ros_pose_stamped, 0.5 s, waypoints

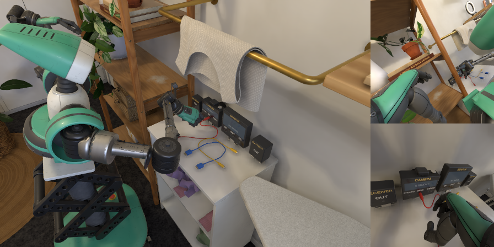R 568 -53 68, 20 29 -94, 83 -56 0, 16, tips 17 25 106, 17 69 108, 6 44 74, -10 40 66, -21 39 59. L 123 315 437, 45 -30 -84, -84 17 -51, 96, tips 15 12 123, 21 -106 124, 4 -106 125, -13 -107 122, -28 -104 102. Base. Camera 149 -909 868, 31 70 -65, 91 -42 -2
right_pose: {position: {x: 0.5684, y: -0.0527, z: 0.0683}, orientation: {x: -0.870, y: -0.460, z: -0.157, w: 0.084}}
right_gripper: {position: 0.0161}
right_thumb: {thumb_x: 0.0169, thumb_y: 0.0251, thumb_z: 0.1061}
right_index: {index_x: 0.0173, index_y: 0.0686, index_z: 0.1079}
right_middle: {middle_x: 0.0063, middle_y: 0.0437, middle_z: 0.0742}
right_ring: {ring_x: -0.0096, ring_y: 0.0403, ring_z: 0.0662}
right_little: {little_x: -0.0213, little_y: 0.0389, little_z: 0.0595}
left_pose: {position: {x: 0.1229, y: 0.3154, z: 0.4367}, orientation: {x: -0.587, y: 0.760, z: -0.266, w: 0.088}}
left_gripper: {position: 0.0960}
left_thumb: {thumb_x: 0.0151, thumb_y: 0.0120, thumb_z: 0.1231}
left_index: {index_x: 0.0211, index_y: -0.1057, index_z: 0.1242}
left_middle: {middle_x: 0.0040, middle_y: -0.1062, middle_z: 0.1253}
left_ring: {ring_x: -0.0125, ring_y: -0.1069, ring_z: 0.1216}
left_little: {little_x: -0.0281, little_y: -0.1044, little_z: 0.1022}
base: {forward: 0.0000, left: 0.0000, turn_left: 0.000}

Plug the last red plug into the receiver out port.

right_pose: {position: {x: 0.5305, y: -0.0560, z: 0.0568}, orientation: {x: -0.631, y: -0.758, z: -0.105, w: 0.128}}
right_gripper: {position: 0.0159}
right_thumb: {thumb_x: 0.0168, thumb_y: 0.0249, thumb_z: 0.1061}
right_index: {index_x: 0.0165, index_y: 0.0690, index_z: 0.1079}
right_middle: {middle_x: 0.0063, middle_y: 0.0437, middle_z: 0.0735}
right_ring: {ring_x: -0.0097, ring_y: 0.0403, ring_z: 0.0660}
right_little: {little_x: -0.0211, little_y: 0.0390, little_z: 0.0595}
left_pose: {position: {x: 0.1229, y: 0.3154, z: 0.4370}, orientation: {x: -0.587, y: 0.760, z: -0.266, w: 0.088}}
base: {forward: -0.0002, left: 0.0000, turn_left: 0.000}
